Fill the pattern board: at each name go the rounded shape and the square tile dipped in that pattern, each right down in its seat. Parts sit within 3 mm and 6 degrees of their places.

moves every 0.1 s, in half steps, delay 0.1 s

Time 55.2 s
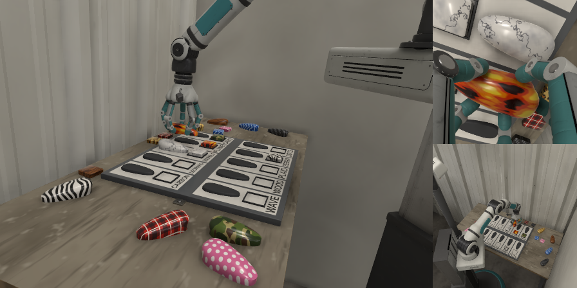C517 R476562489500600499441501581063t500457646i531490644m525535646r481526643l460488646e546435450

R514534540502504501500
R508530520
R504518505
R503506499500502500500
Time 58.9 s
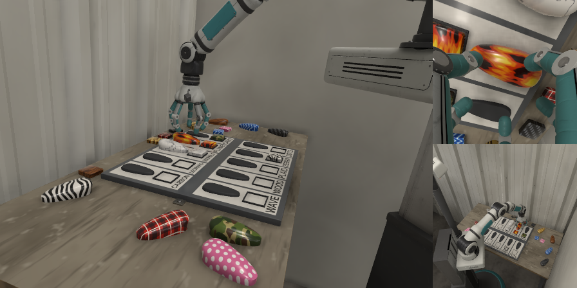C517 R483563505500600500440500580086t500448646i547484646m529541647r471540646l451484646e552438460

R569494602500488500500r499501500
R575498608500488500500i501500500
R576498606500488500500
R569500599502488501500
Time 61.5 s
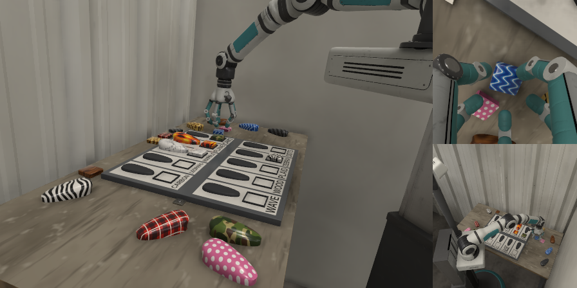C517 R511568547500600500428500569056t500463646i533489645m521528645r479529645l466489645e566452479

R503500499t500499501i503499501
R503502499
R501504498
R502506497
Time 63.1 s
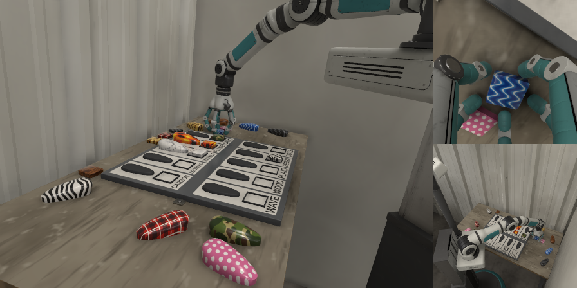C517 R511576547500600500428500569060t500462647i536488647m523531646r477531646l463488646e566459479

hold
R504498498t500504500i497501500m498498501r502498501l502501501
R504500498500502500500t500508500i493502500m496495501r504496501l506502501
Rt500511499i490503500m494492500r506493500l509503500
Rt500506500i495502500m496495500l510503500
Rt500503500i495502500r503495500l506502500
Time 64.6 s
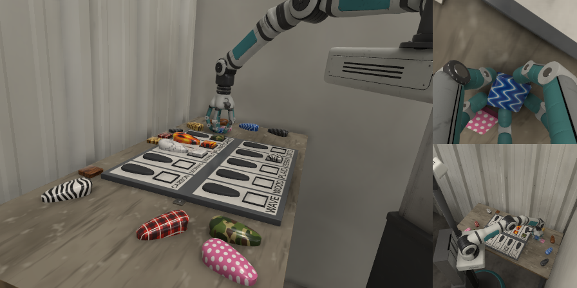C517 R511573546500600500428500569045t500471647i528491646m518526647r482524646l472490646e566453479

R509456439500466500500
R512472414500452500500
R514486389500438500500
R517494374500430500500
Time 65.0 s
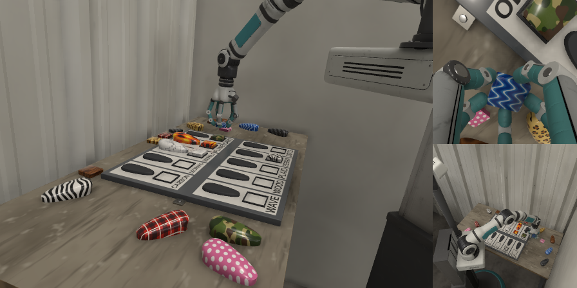C517 R513566534500600500413500550045t500471647i528491646m518526647r482524646l472490646e565438474

R519498366498426499500
R519498364498424499500
R519498364498422499500
R519498364500422500500
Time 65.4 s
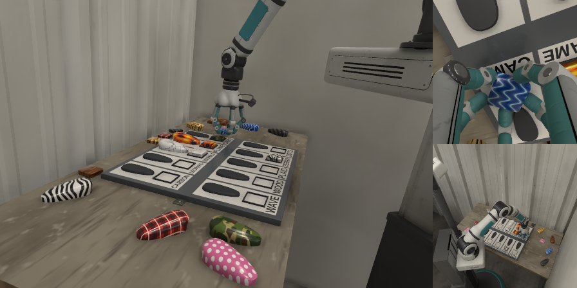C517 R516565503500600500400500490045t500471647i528491646m518526647r482524646l472490646e562419460

R518498365500424500500
R518498365498424499500
R518498365498422499500m497493498r504497499l504503498
R519498364498422499500
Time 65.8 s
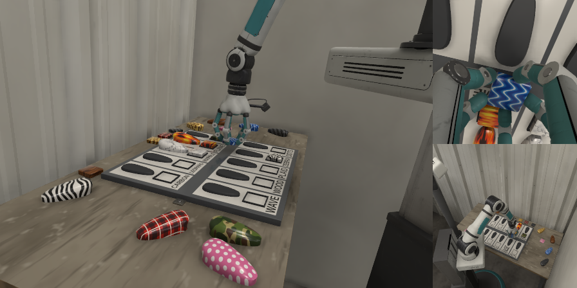C517 R520565473500600501422501437045t500471647i528491646m518526647r482524646l472490646e559411447

R519498364498424499500
R518498365497424501500
R518498365499424502500
R519498366500424500500
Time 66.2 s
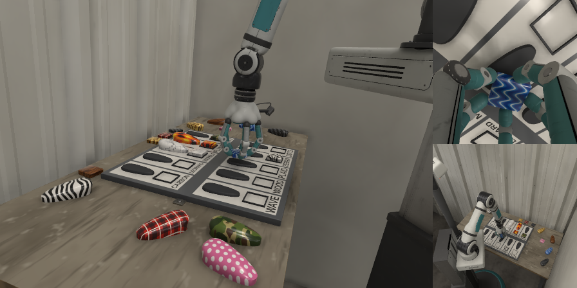C517 R522565448500600500463500407045t500471647i528491646m519526647r483525646l472491646e556407435

R518498365498424499500
R517498367497426501500
R516498379497432501500
R516500393498438499500
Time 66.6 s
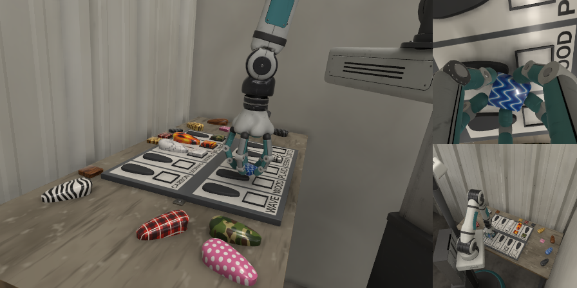C517 R526565419500600501519501402045t500471647i528491646m519526647r483525646l472491646e554405416

R511508416500452500500
R508518441499468502500
R505520467497482501500
R503516488498492499500
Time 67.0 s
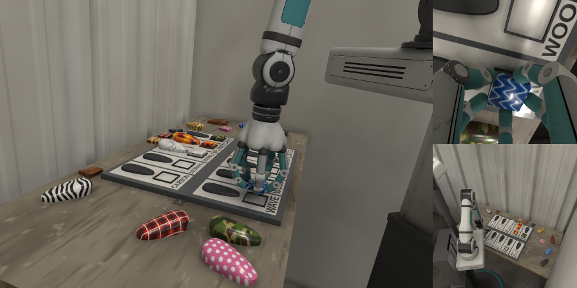C517 R528567400500600501553501415045t500471647i528491646m519526647r483525646l472491646e553406402

R501508498i495503498m495493497r503496498l504502499
R500502500
hold
hold
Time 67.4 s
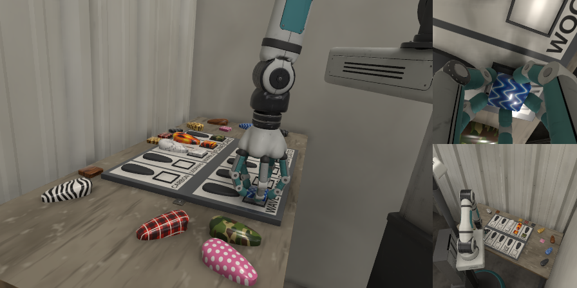C517 R529570398500600500557500418045t500471647i528491646m519526647r483525646l472491646e552408401

hold
hold
R501500503
R502500504
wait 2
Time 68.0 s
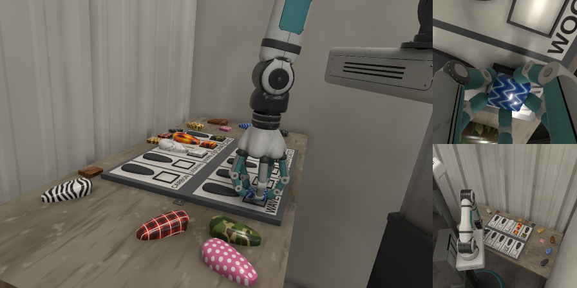C517 R528570398500600500556500417045t500471647i528491646m519526647r483525646l472491647e552408401

hold
R499502502
R499506502
R499508502
R502508501
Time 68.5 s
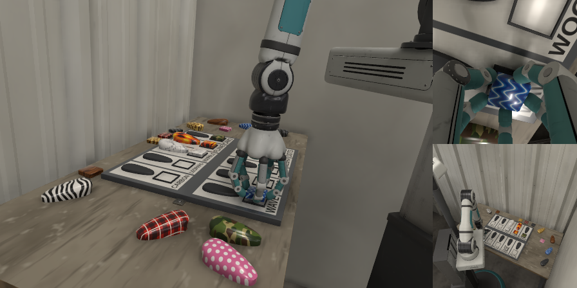C517 R528571399500600500556500417045t500471647i528491646m519526647r483525646l472491647e551409401

R502504501
hold
hold
R502502501t500502499i497501499m497497499r501498499l502501499
Rt500499500i499500500m500499500r500499500l501500500
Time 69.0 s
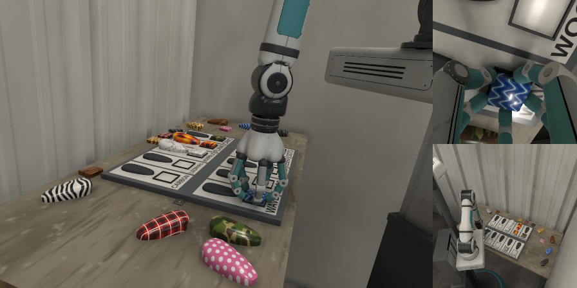C517 R528572399500600500556500417045t500471647i528491646m519526647r483525646l472491646e550410401

Ri501500500m501500500r500501500l499500500
R502500501t500499500m501500500r500501500
R502498501t500499500i502499500m501501500r499501500l498499500
R502496501t500498500r499501500
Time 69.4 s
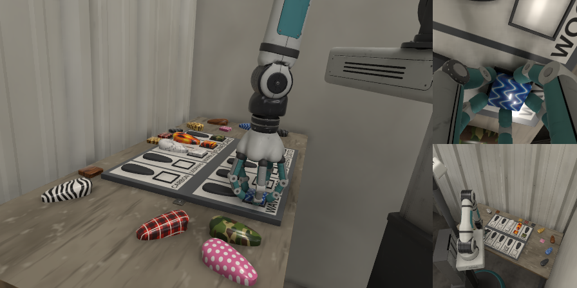C517 R528572399500600500556500417048t500470647i529491647m520527648r482526647l472491646e550410401

R503486499t500495500i505498500m502504499r497504500l494498500
R501474498t500492500i508498500m504506499r495506500l492497500
R499464494500510500500t500489500i510497500m505508499r493509500l489497500
R495460489500522500500t500488500i511496500m506509500r492510500l489496500
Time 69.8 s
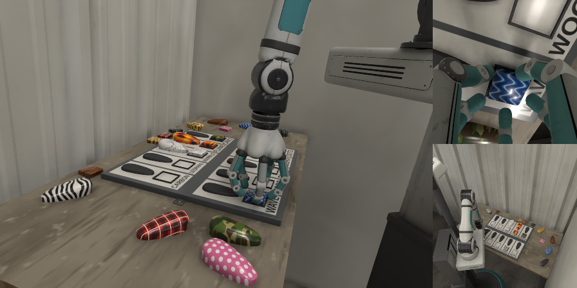C517 R528568398500600500556500417059t500463647i535489647m523531647r479530647l465489646e553406401

R491470482500538500500t500488500i511496500m507509500r492510500l488496500
R484484473500552500500t500490500i510496500m506508500r493509500l490497500
R479494467500566500500i507498500m504505500r496505500l493498500
R477496463500576500500
